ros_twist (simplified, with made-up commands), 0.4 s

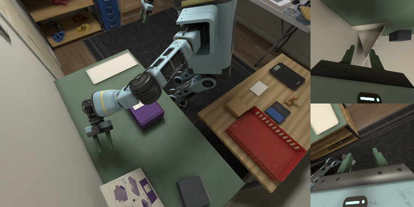R 473 -153 179, 25 24 -94, 70 -72 0, 60. L 265 790 134, -60 67 -43, -79 -57 22, 45. Base. Camera 18 863 857, 14 -47 -87, -94 -35 4

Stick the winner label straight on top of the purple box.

right_twist: {linear: {x: 0.000, y: 0.000, z: 0.000}, angular: {x: 0.00, y: 0.00, z: 0.00}}
right_gripper: {position: 0.060}
left_twist: {linear: {x: -0.202, y: 0.050, z: -0.058}, angular: {x: -0.44, y: 0.20, z: 0.82}}
left_gripper: {position: 0.045}
cmd_vel: {linear: {x: 0.000, y: 0.000}, angular: {z: 0.000}}
